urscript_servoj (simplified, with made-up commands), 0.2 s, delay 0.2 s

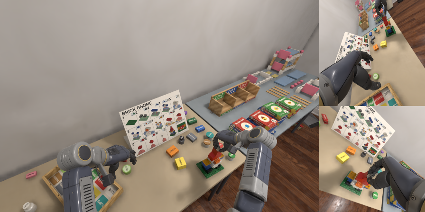R joints 25 23 12 80 28 -82 -56, 507 -372 201, 2 2 -100, 94 34 3, 8, tips 15 36 124, 23 60 125, 7 59 125, -10 43 55, -22 42 50. L joints -50 20 52 106 14 -97 -51, 440 79 265, 0 0 -100, -62 79 0, 75, tips 15 -2 124, 24 -92 125, 6 -92 125, -10 -41 66, -21 -40 59. Torso joints 742. Base. Camera 117 -14 853, 75 -12 -65, -15 -99 0
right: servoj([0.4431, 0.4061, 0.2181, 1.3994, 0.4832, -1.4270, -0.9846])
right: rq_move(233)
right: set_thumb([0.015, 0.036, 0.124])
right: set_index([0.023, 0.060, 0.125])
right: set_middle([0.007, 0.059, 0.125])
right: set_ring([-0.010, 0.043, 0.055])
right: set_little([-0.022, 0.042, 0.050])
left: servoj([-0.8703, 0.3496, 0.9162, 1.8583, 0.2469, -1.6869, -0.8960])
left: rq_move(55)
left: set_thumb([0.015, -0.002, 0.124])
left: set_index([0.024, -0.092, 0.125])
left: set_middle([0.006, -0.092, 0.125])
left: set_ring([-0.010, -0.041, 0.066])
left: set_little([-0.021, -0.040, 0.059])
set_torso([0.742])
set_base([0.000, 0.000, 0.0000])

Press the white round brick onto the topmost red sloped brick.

right: rq_move(255)
right: set_thumb([0.016, 0.045, 0.121])
right: set_index([0.022, 0.053, 0.123])
right: set_middle([0.006, 0.055, 0.124])
right: set_ring([-0.011, 0.043, 0.056])
left: rq_move(56)
left: set_index([0.024, -0.091, 0.125])
set_base([0.000, 0.000, -0.0002])
